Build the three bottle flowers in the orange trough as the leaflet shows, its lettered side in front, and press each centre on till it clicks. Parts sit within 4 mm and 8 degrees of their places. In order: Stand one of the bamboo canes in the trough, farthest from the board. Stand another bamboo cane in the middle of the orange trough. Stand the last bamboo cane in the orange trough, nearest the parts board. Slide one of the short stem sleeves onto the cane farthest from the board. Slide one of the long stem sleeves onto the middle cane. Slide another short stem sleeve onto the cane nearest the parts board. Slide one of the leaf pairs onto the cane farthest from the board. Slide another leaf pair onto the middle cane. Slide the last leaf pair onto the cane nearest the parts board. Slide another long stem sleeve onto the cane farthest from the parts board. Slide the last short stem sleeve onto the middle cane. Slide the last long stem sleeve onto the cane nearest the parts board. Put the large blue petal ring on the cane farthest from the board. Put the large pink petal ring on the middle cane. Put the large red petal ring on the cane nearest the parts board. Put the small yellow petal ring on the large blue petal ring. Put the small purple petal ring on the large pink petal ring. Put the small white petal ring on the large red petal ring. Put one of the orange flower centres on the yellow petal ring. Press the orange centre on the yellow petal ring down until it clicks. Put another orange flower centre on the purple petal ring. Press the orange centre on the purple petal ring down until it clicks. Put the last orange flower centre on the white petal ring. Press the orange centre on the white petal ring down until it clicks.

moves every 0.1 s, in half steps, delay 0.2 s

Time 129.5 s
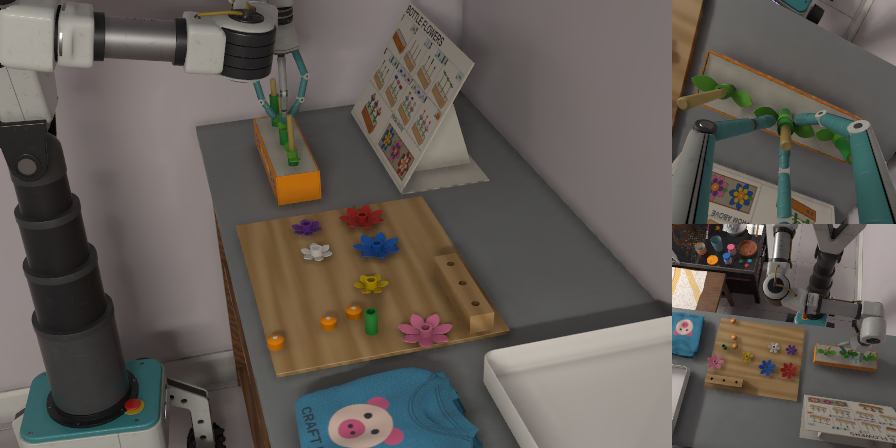C531 R463696685497600499487501599040t500474699i524514699m478513699e457624594

R497496501
R497490501
R497476501
R497458501
R498432499
R502412490
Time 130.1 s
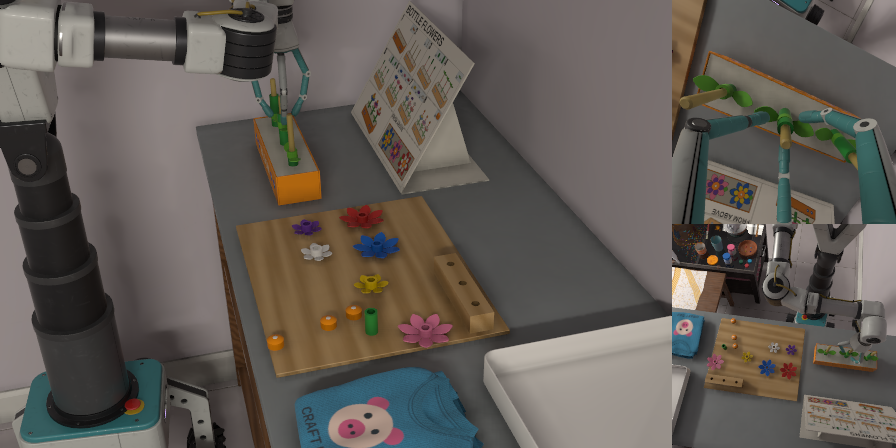C531 R463694685497600499487501599044t500472700i525514699m476514700e457623594

R509412461
R520428426
R529456393500498500500e518478398
R534478374
R536498364
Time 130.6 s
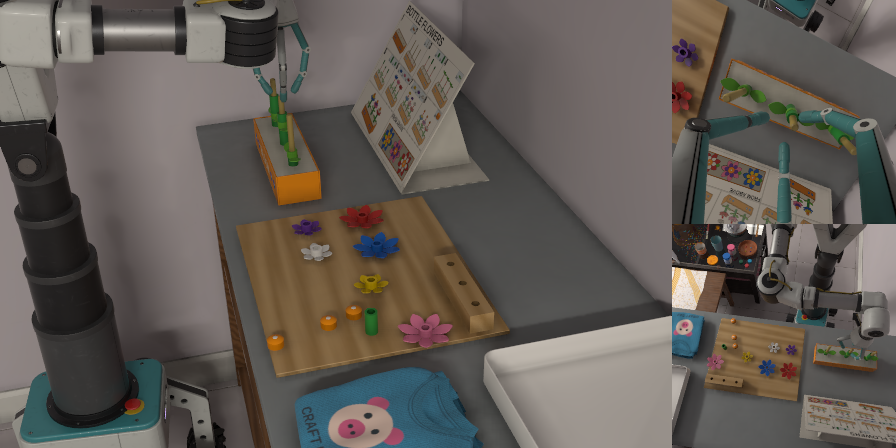C531 R466678675498600499487501599044t500472700i525514699m476514700e460616585

R537508362
R538516364498498499500
R537522366
R537526366
R537528366
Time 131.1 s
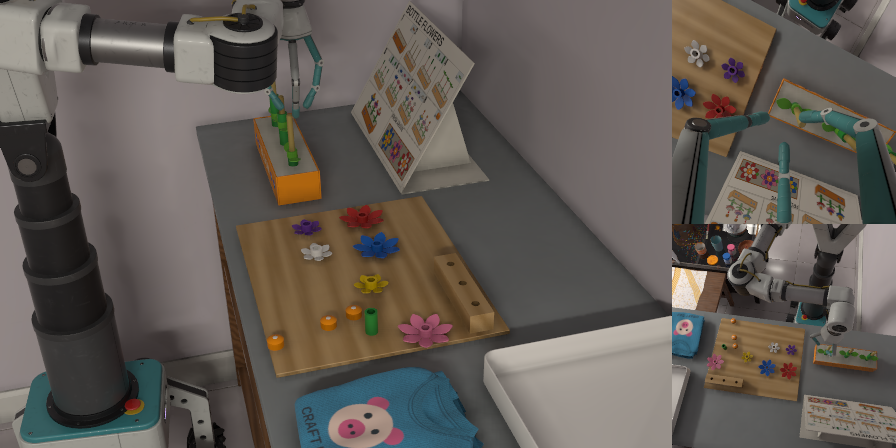C531 R473679649498600499486500599044t500472700i525514699m476514700e459617557

R535530366500498500500e463506380
R536532368
R536532368
R536534368
R536536368499498497500
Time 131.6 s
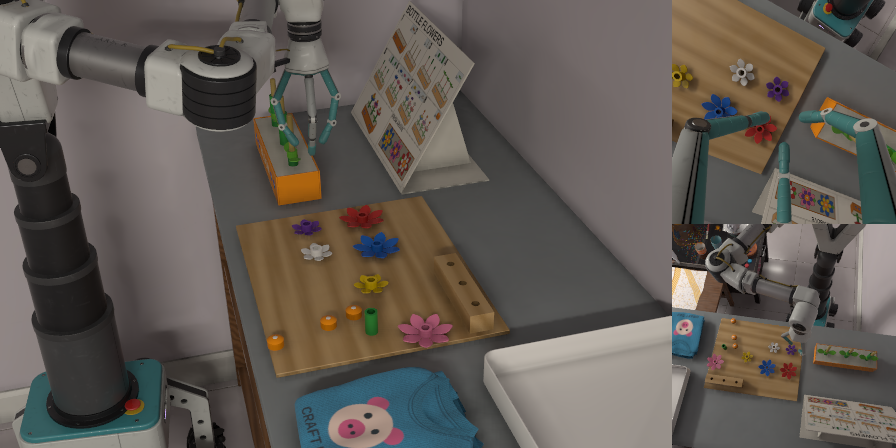C531 R482686621498600500485500599044t500472700i525514699m476514700e451619533

R536536368
R536538368
R534540367e444498423
R536540368
R536540368501498498500
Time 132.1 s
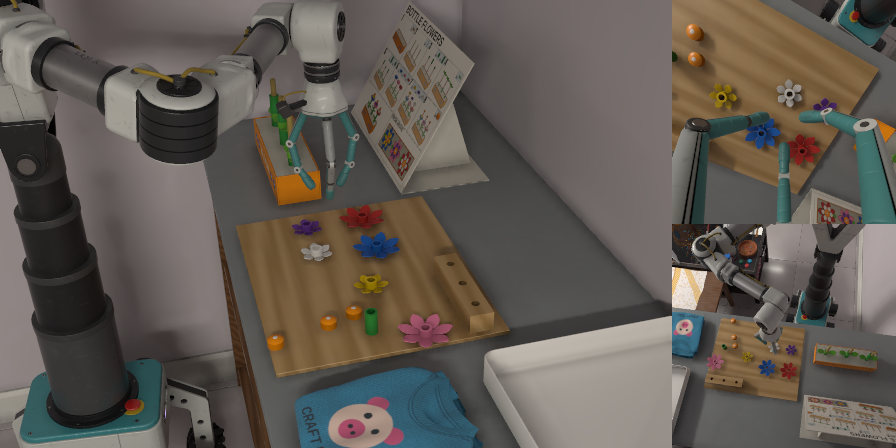C531 R490695590499600500484500599044t500472700i525514699m476514700e440621514

R536542370
R536542370
R536542370
R535544372
R533542378499498497500
